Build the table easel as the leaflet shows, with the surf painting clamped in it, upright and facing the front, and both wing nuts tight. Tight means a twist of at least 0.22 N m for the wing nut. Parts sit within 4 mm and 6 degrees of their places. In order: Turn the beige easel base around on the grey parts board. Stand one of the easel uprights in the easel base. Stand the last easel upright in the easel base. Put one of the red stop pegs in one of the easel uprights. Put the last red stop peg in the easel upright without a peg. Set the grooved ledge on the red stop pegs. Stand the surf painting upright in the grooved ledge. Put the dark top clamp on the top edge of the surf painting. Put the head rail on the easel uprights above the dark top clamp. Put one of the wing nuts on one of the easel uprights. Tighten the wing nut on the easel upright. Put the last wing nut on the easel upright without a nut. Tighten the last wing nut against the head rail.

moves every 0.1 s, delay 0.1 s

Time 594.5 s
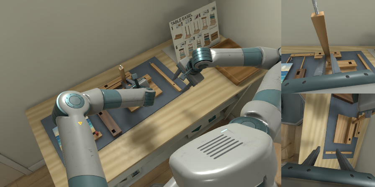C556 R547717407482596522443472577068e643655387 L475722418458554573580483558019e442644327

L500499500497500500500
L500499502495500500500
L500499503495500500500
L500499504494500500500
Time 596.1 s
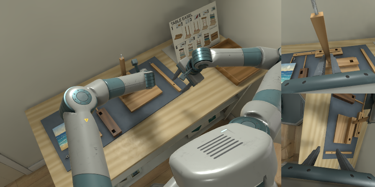C556 R547717407482596522443472577068e643655387 L475722424458569559580497560019e448641330

L500502502
L500504501
L500505500
L500506500
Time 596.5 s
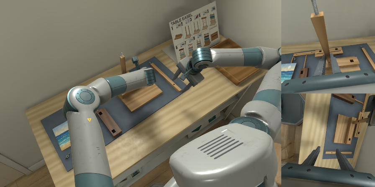C556 R547717407482596522443471577068e643655387 L476723425457571556580500560019e450642330

L499505499
L499505499
L499505499
L500506499
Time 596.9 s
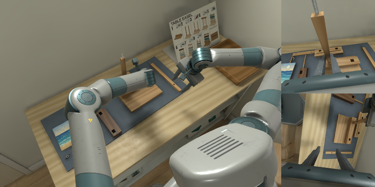C556 R547717407482596522443471577068e643655387 L476726426457571556580500560019e451643331

L500506499
L500505499
L500505499
L500505499
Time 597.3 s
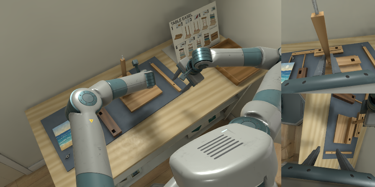C556 R547717407482596522443471577068e643655387 L476728426457571556580500560019e451645331

L500506499e500513501
Re500497500 L500505499e497517500
L499504499e497517499
L499502499e500509500
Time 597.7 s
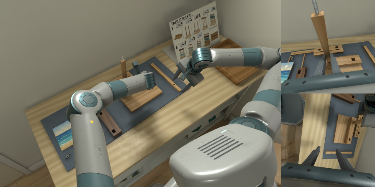C556 R547717407482596522443472577068e643655387 L476731426457571556580500560019e451648331

R500499498 Le501504500
hold
hold
hold
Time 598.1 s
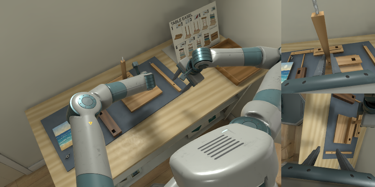C556 R547717406482596522443471577068e643654387 L476731426457570557580500560019e450650330

L500499499
hold
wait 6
L500499498500500500516
hold
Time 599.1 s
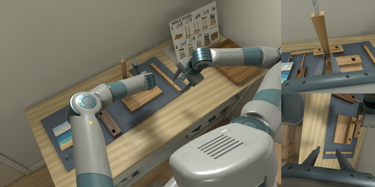C556 R547717407482596522443471577068e643654387 L476731426457570557580500560019e450650331

hold
hold
hold
hold
R500502502500496499474 L502494495
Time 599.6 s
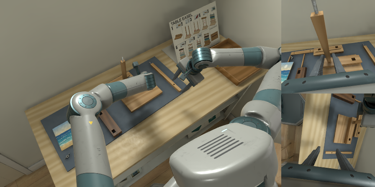C556 R547717407482596522443472577068e643654387 L476731426457570557580500560035e450650331

R500506508500491497500 L505490490
R499514518500481494500 L509480480
R499521527500471492500 L510474469
R499528536500462490500 L505471454
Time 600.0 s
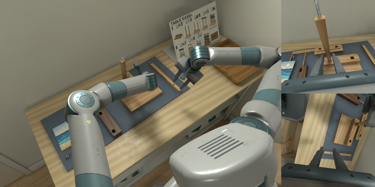C556 R547720411483597519431475568042e642654387 L478727422457570557580500560035e449647330

R500532542500456488500 L497474441
R499534546500452488500 L489477431
R499535547500451489500 L485480428
R499536547499451490500e467515518 L484482432
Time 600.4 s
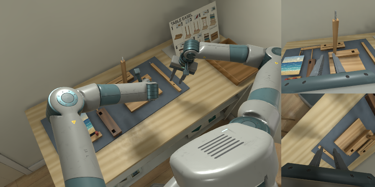C556 R546732426489599510403487522042e636659392 L477718401458570557580499560035e439637326

R500536547498451491500e463514519 L486484440
R500535546498452492500 L490488455
R500534542498455493500 L493492470
R500533532499466495500 L496496484
